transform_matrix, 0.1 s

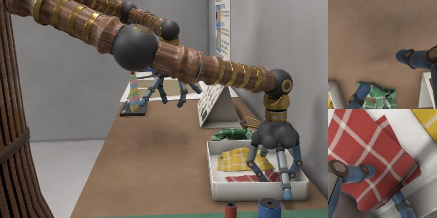R 845 -195 31, 0 0 -100, 100 1 0, 41, tips 0 -30 179, 146 0 157, 0 31 179, -145 0 159. L 540 247 164, 1 -1 -100, -65 76 -1, 70, tips 0 45 179, 146 0 158, 0 -45 179, -146 0 157. Base. Camera 589 -1220 522, -5 97 -26, 100 5 -4
right matrix: -0.006 1.000 0.000 0.845 1.000 0.006 0.000 -0.195 0.000 0.000 -1.000 0.031; gripper: 0.041; thumb: 0.000 -0.030 0.179; index: 0.146 0.000 0.157; middle: 0.000 0.031 0.179; ring: -0.145 0.000 0.159
left matrix: -0.761 -0.648 0.006 0.540 -0.648 0.761 -0.005 0.247 -0.001 -0.008 -1.000 0.164; gripper: 0.070; thumb: 0.000 0.045 0.179; index: 0.146 0.000 0.158; middle: 0.000 -0.045 0.179; ring: -0.146 0.000 0.157
base: 0.000 0.000 0.000

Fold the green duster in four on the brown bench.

right matrix: -0.006 1.000 -0.001 0.843 1.000 0.006 -0.001 -0.195 -0.001 -0.001 -1.000 0.031; gripper: 0.040; middle: 0.000 0.030 0.179; ring: -0.146 0.000 0.158
